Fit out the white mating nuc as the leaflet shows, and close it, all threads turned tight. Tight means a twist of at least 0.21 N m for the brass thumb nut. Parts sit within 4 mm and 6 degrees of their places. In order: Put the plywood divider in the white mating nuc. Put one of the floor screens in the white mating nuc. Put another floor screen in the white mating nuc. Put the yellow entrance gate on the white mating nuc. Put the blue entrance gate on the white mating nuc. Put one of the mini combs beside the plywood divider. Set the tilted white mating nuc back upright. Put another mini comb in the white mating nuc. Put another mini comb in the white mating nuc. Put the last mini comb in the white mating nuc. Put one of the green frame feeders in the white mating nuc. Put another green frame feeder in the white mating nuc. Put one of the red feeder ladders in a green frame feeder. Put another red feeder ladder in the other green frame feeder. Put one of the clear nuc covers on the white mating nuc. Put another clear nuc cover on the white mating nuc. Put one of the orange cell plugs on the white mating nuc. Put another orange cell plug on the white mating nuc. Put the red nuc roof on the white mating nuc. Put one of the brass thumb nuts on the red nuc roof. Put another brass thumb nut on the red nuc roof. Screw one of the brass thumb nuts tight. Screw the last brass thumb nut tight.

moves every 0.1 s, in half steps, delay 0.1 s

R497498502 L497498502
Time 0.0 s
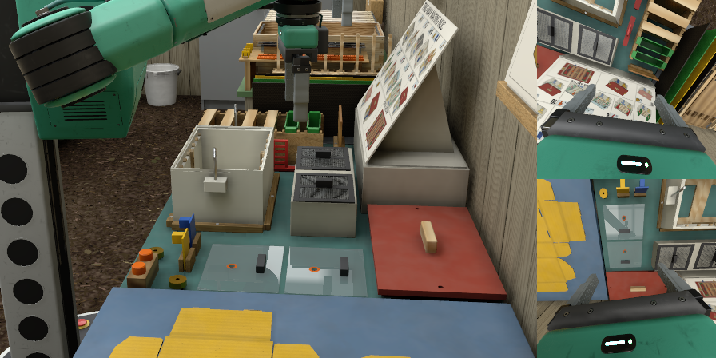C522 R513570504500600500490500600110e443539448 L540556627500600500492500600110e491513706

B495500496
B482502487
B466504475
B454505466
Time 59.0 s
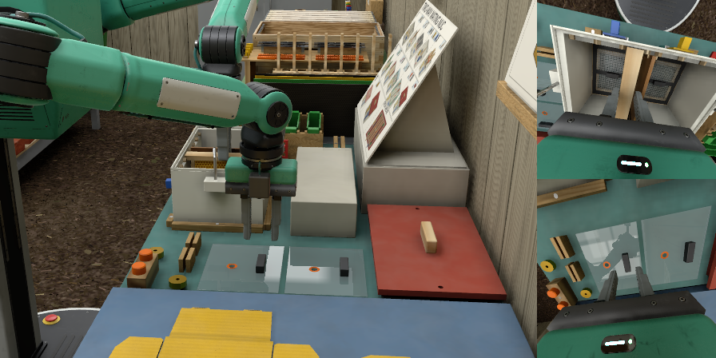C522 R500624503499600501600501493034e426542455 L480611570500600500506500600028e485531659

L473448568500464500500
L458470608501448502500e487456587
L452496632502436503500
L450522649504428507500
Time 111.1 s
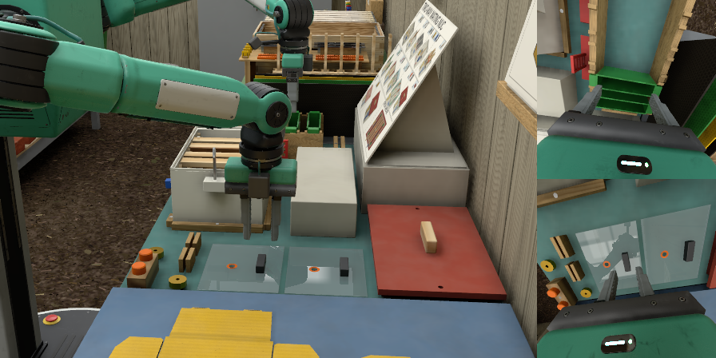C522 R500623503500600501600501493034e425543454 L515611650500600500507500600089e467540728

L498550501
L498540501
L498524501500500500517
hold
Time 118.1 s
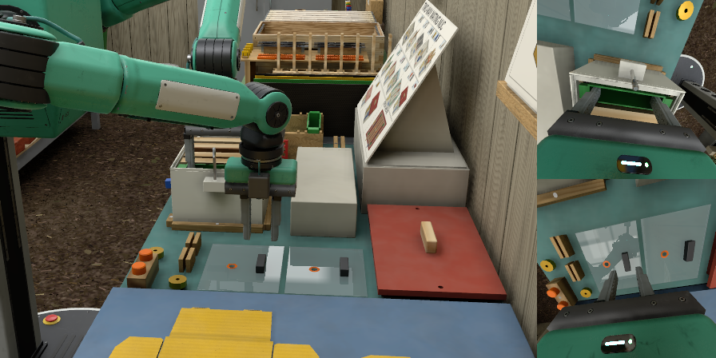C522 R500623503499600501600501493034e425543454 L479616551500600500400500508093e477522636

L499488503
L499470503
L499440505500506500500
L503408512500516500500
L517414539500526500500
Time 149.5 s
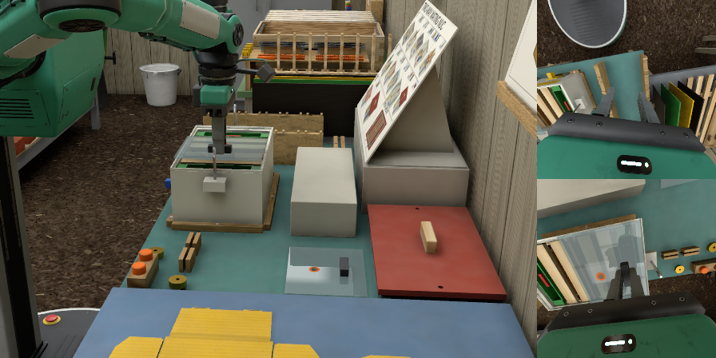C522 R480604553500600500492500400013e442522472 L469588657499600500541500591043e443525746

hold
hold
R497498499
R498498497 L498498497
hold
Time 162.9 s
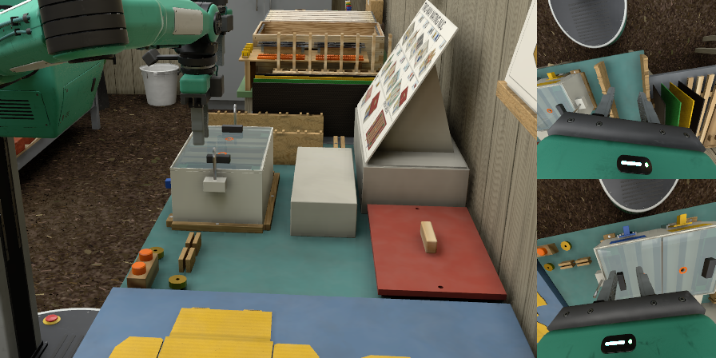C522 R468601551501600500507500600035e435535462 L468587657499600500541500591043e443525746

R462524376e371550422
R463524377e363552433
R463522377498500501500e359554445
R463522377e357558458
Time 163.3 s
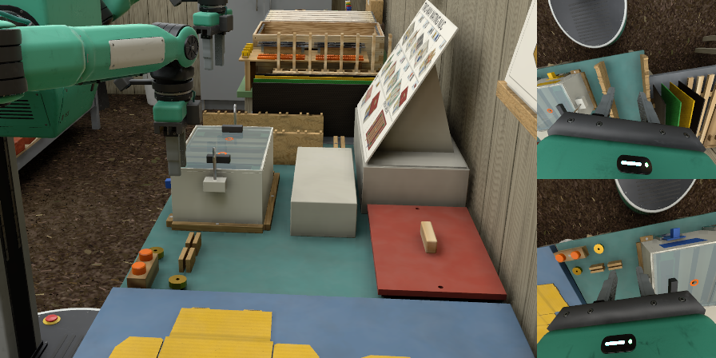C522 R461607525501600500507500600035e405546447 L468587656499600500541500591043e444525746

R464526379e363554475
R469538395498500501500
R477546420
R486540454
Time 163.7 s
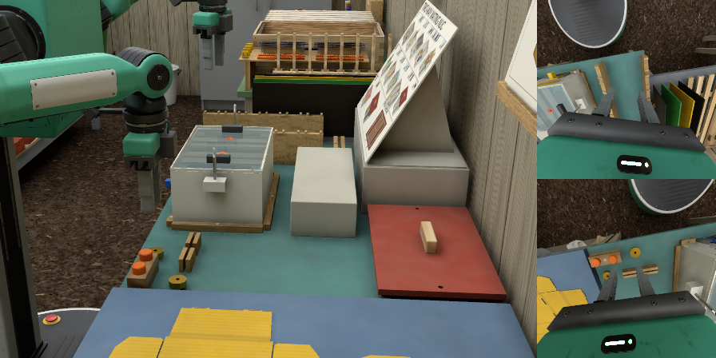C522 R454614501500600501507499600035e380557443 L468587656499600500541500591043e444525746

R495528484
hold
R499502503
hold
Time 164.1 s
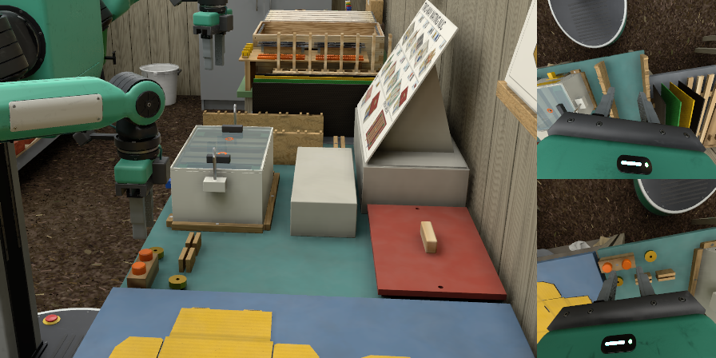C522 R453619498500600500507500600035e378557443 L469587656499600500541500591043e444525746

hold
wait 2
R499498503
R500498504
hold
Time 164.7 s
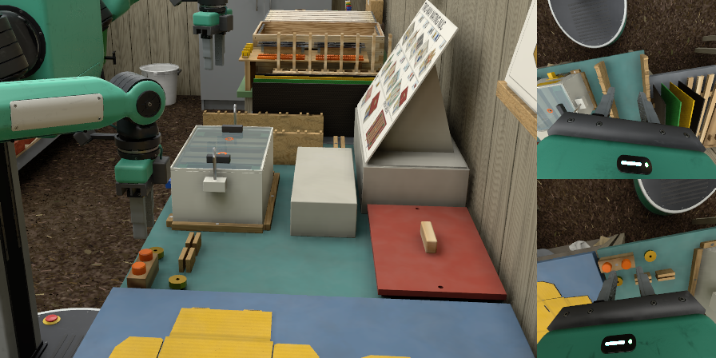C522 R453619498500600500507500600035e379557443 L468587656499600500541500591043e444525746

hold
hold
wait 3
R497512499
R496526498
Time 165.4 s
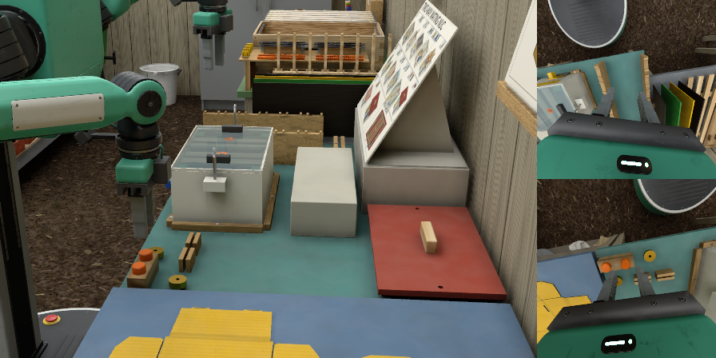C522 R453620498500600500507500600035e379557443 L468587656499600500541500591043e444525746

R496540498
R497548499
R497538499
R498522501
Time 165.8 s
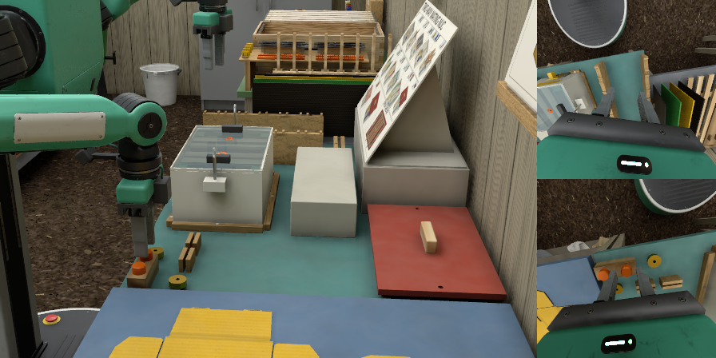C522 R453629498500600500507500600035e380558443 L468587656499600500541500591043e444525746

hold
R498500501
hold
R498498501500500500465
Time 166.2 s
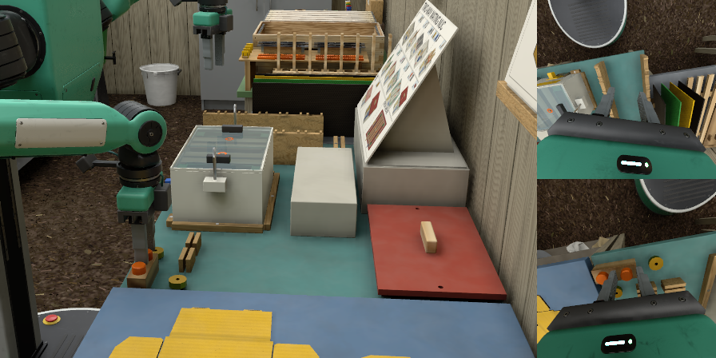C522 R453630498500600500507500600035e380558443 L468587656499600500541500591043e444525746

hold
hold
hold
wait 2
R500480500
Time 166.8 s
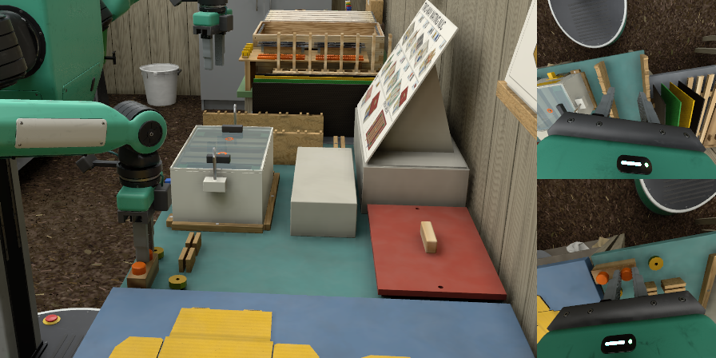C522 R453630498500600500507500600021e380558443 L468587656499600500541500591043e444525746

R500458500
R499426503
R501400509
R503386524
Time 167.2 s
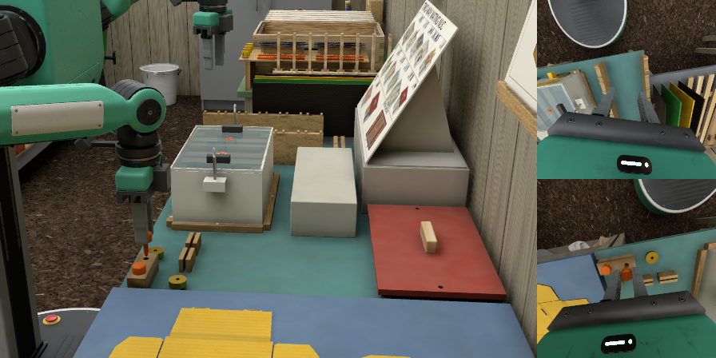C522 R453616498500600500507500600021e379557443 L468587656499600500541500591043e444525746

R505390546
R507418577e579456506
R509450604e605444511
R513474618e624436523
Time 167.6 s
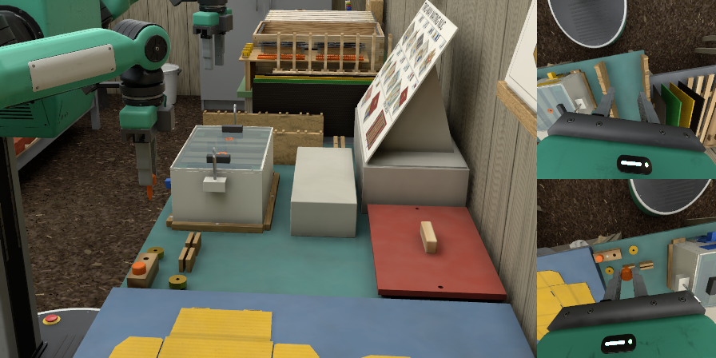C522 R455599513500600499507501600021e393549444 L468587656499600500541500591043e444525746

R517490625e637438536
R523494626e643440551
R526496624e642446564
R533496623e636448577
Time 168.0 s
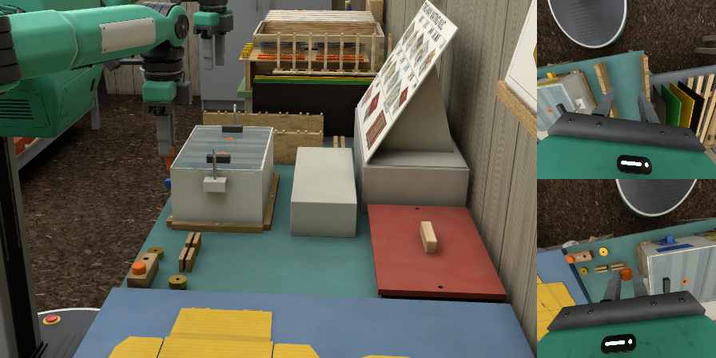C522 R460597538500600499507501600021e422536454 L469587656499600500541500591043e444525746

R539496622e630458587
R544496618e619464596
R547496616
R552496616
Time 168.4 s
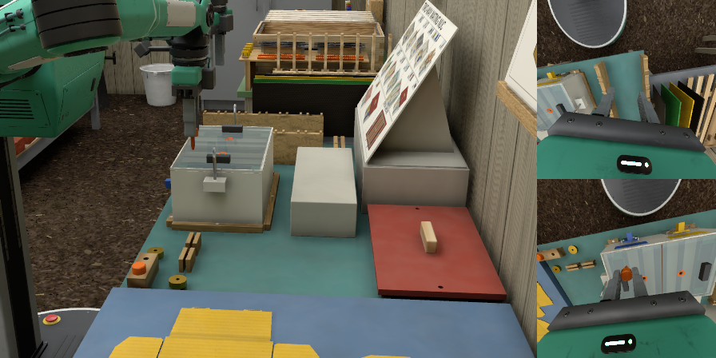C522 R469596563500600499507501600021e447528474 L469587656499600500541500591043e444525746

R554498612e587488604
R551502603e572492599
R544508588e557500587
R530512557
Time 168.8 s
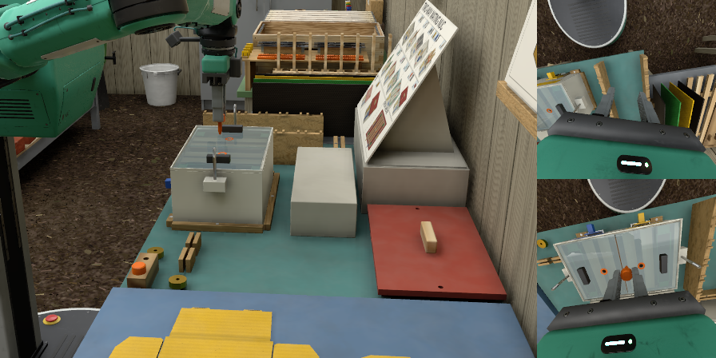C522 R479596584499600499507501600021e463526495 L469587657499600500541500591043e444525746

R514512527
R504508507
hold
hold
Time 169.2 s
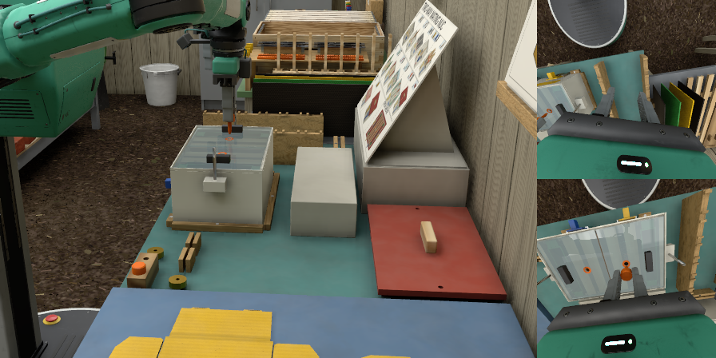C522 R482598588500600500507500600021e465527498 L468587657499600500541500591043e444525746

R497500499
hold
hold
R498498497
R497498495
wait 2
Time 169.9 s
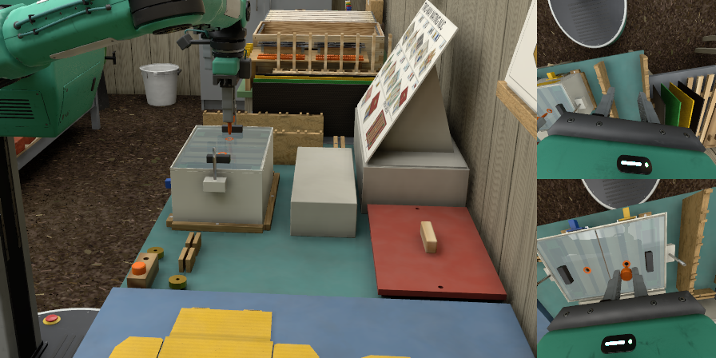C522 R481598587500600500507500600021e465527498 L468587657499600500541500591043e444525746

hold
hold
R497500499
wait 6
R497500499501500497500
R497506499500500496500
R497514499
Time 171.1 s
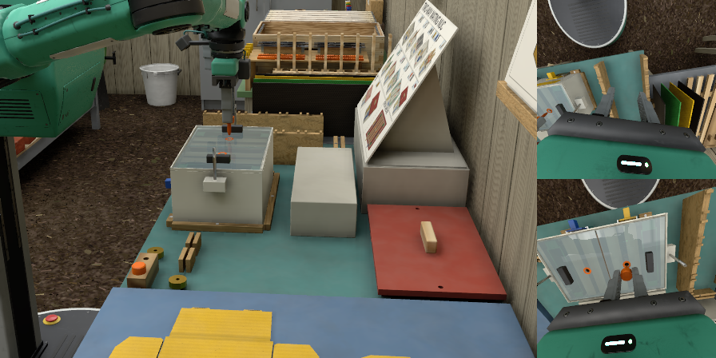C522 R481599588502600500507500600021e465527498 L468587657499600500541500591043e444525746

R497520499
R499522498
R499522498
R496520498
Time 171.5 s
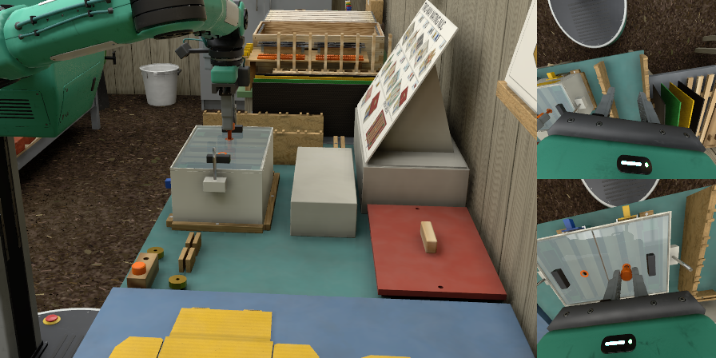C522 R481603588502600500507500600021e466529498 L468587657500600500541500591043e444525746

R496526498
R498530497
R499532498
R498530497
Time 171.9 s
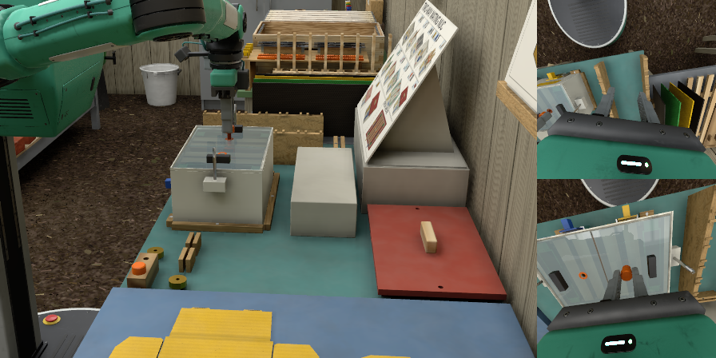C522 R481605588502600500507500600021e466530499 L468588657499600500541500591043e444525746

R498528497
R498526497
R498526497
R498524497
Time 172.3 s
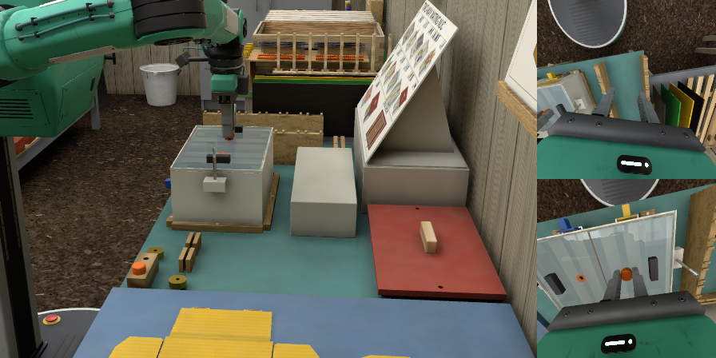C522 R481607588502600500507500600021e467532499 L468587657500600500541500591043e444525746

hold
R498518497
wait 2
R498508497
R498500497498500501514
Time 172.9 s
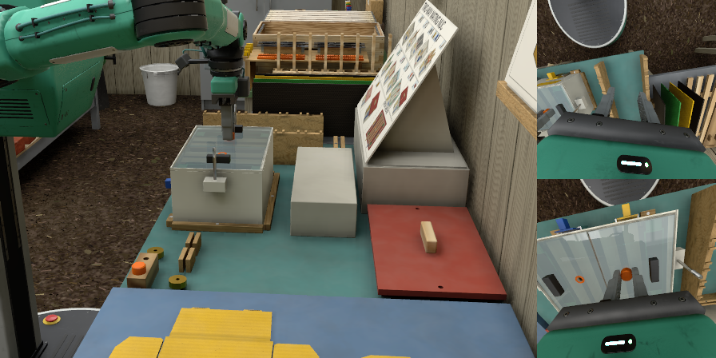C522 R481608588502600500507500600021e467532499 L468587657500600500541500591043e444525746

hold
R497498499500500500500
hold
R497494499
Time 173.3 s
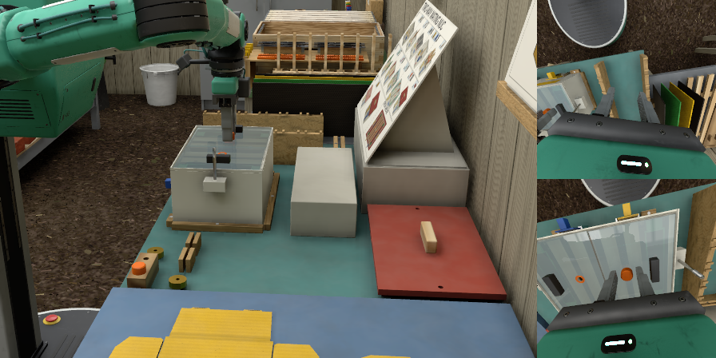C522 R481608588502600500507500600035e467532499 L469587657499600500541500591043e444525746

R497480499e497486502
R498460497e491476496
R495432489e482466485
R491418473e471464471
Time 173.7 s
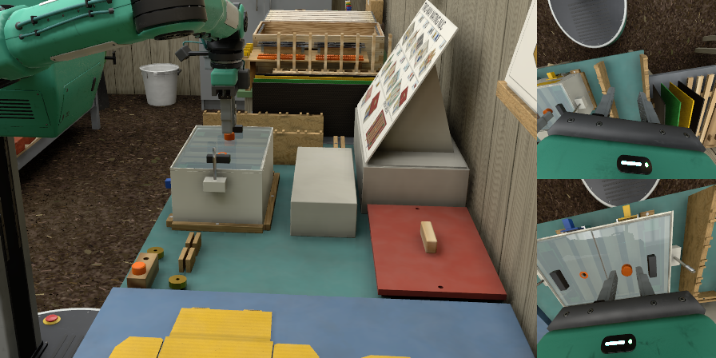C522 R481600587502600500507500600035e465527498 L469587657499600500541500591043e444525746

R481450434e454484436
R469500399e441514407
R464526379e429534391
R463530377e420534394
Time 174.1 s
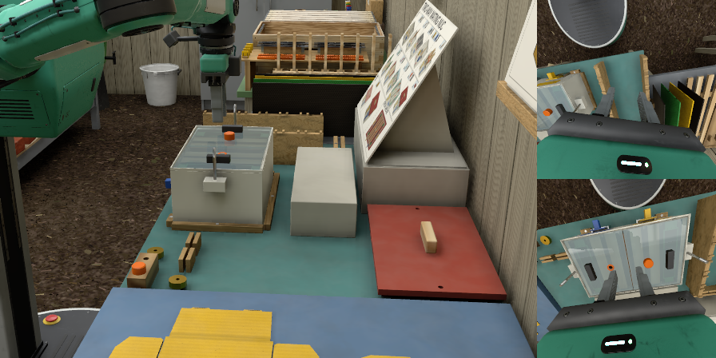C522 R476596569502600500507500600035e453528480 L468587657499600500541500591043e443525746

R462528380e409536401
R463528382499500503500e401540406
R463528382e393546413
R463528382e385546422
